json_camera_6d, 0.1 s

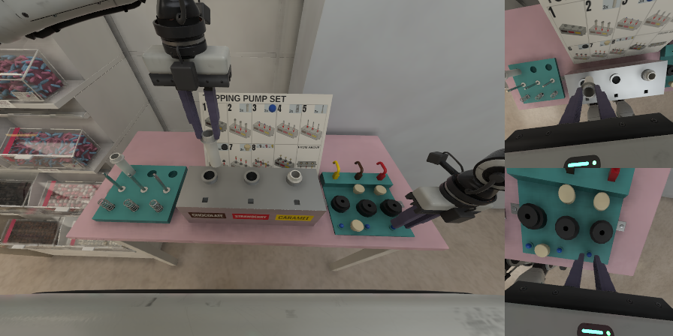R 436 161 490, 0 62 79, 100 2 -1, 23. L -104 -84 394, -1 61 79, 100 3 -1, 30. Base. Head 0 52. Camera 515, 0 -61 -79
{"right": {"position": [0.436, 0.161, 0.490], "rotation": [0.024, -0.787, 0.616, 1.000, 0.019, -0.014], "gripper": 0.023}, "left": {"position": [-0.104, -0.084, 0.394], "rotation": [0.026, -0.789, 0.614, 1.000, 0.026, -0.010], "gripper": 0.030}, "base": [0.000, 0.000, 0.000], "head": [0.001, 0.909]}

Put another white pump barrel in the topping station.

{"right": {"position": [0.436, 0.161, 0.490], "rotation": [0.024, -0.788, 0.616, 1.000, 0.020, -0.013], "gripper": 0.023}, "left": {"position": [-0.052, -0.076, 0.383], "rotation": [0.027, -0.791, 0.612, 1.000, 0.022, -0.015], "gripper": 0.020}, "base": [0.000, 0.000, 0.000], "head": [0.002, 0.909]}
